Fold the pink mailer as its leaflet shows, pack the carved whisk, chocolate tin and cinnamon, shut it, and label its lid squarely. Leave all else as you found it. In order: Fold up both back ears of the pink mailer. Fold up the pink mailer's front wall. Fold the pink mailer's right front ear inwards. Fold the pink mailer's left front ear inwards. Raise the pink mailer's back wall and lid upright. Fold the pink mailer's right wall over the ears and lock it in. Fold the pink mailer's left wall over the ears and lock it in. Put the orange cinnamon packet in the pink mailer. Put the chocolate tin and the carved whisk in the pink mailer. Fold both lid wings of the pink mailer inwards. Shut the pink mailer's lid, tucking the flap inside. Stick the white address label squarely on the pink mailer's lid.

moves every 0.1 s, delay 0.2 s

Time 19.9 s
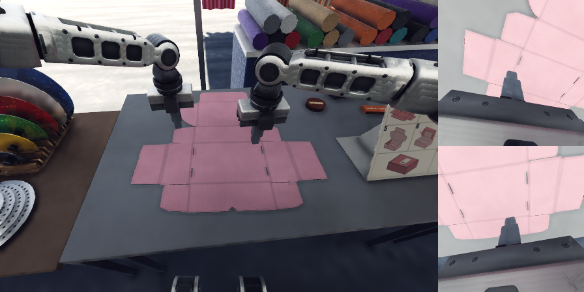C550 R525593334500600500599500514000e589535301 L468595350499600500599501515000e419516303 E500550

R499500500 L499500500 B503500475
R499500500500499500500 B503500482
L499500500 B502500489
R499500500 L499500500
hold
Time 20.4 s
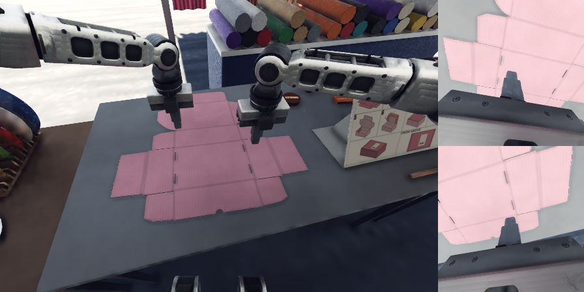C550 R524593334500600500599500515000e589535301 L467595350499600500599501515000e419516303 E500550

hold
hold
L500500500
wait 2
R496509508 L498513499
R491520518 L495528498500499500500
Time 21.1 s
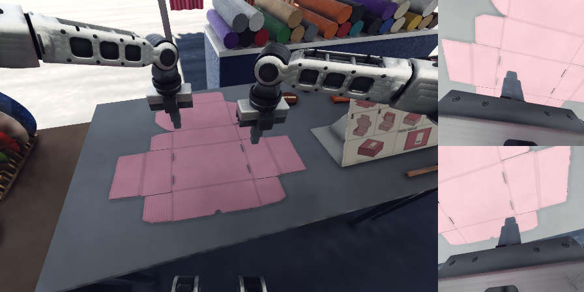C550 R524593334500600500599500515000e589535301 L467595350500600500599500515000e419516302 E500550

R486530527500499500500 L492542498
R484535533 L491548498500498500500
R482538536500498500500 L492545497e502522502
R483538535 L494534498e503515502
R485533529501499500500 L497518499
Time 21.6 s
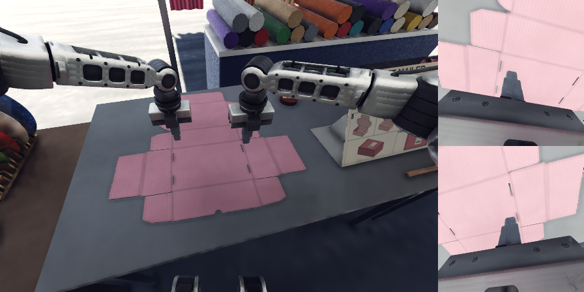C550 R519605344500600500599500516000e579540305 L464610349499600500599501517000e418525303 E500550

R489525522 L499506499500499500500
R494513513 L500500500
R498504505
hold
hold
